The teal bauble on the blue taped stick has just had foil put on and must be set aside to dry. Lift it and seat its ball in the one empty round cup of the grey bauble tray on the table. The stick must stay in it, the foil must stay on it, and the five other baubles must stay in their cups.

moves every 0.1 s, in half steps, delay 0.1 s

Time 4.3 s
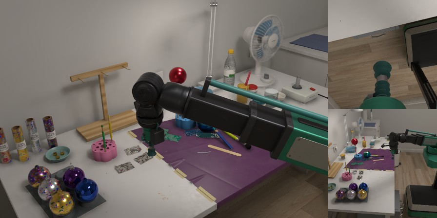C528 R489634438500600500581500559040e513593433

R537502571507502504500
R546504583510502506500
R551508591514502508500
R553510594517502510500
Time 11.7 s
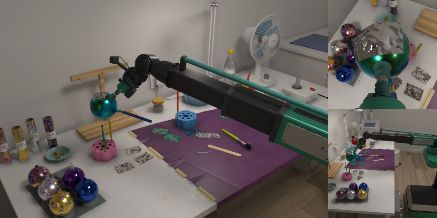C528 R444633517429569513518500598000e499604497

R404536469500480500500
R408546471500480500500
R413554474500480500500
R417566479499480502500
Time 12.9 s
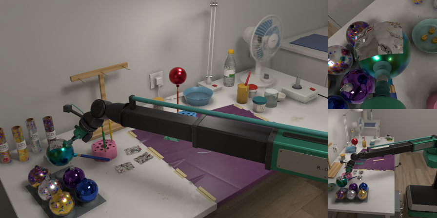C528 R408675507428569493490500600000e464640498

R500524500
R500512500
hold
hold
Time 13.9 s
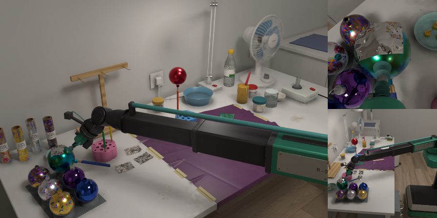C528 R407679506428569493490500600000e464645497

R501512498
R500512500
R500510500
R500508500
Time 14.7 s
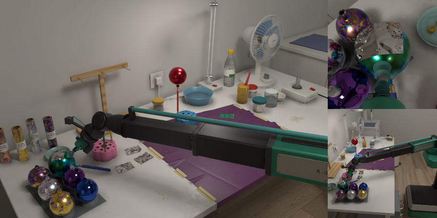C528 R407684506428569493490500600000e464648497

R500508500
R500500500
hold
hold
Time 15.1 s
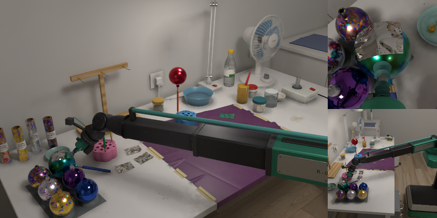C528 R408684506428569493490500600000e464648497

hold
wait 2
R499500502500500500530
hold
hold
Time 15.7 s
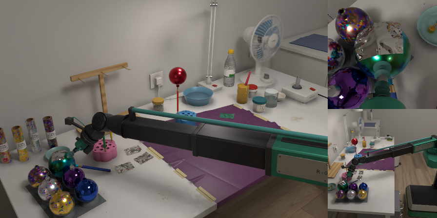C528 R407684506428569493490500600000e464648497

R500500500
hold
hold
hold
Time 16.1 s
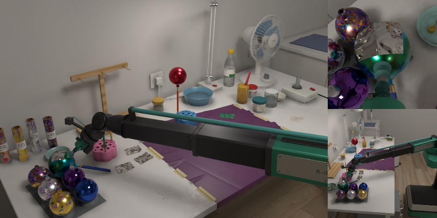C528 R407684506428569493490500600040e464648497

R502498501
R504496500
R509490501
R515484502
R522474502
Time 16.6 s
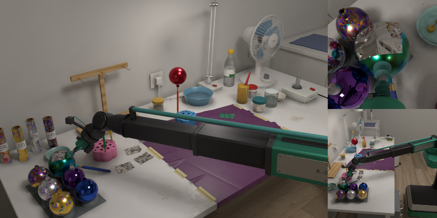C528 R409682506428569493490500600040e466647497

R528462503
R537446504
R539436505
R531438502
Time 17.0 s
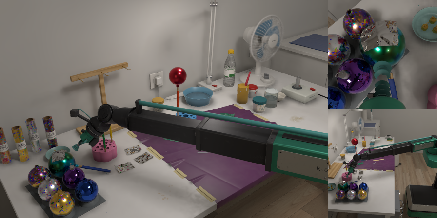C528 R417671507428569493490500600040e473637498

R522448502
R513462501
R508476502
R503488502
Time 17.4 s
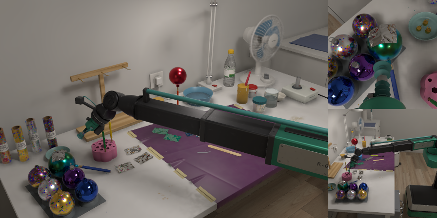C528 R420663507428569493490500600040e477629498

hold
hold
hold
hold
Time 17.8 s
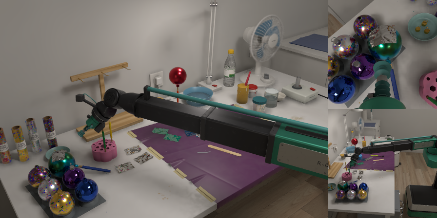C528 R420662507428569493490500600040e477629498

hold
hold
hold
hold
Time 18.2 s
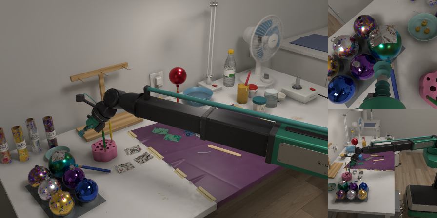C528 R420662507428569493490500600040e477629498

hold
hold
hold
hold
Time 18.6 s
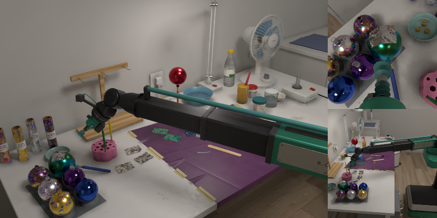C528 R420662507428569493490500600040e477629498

done
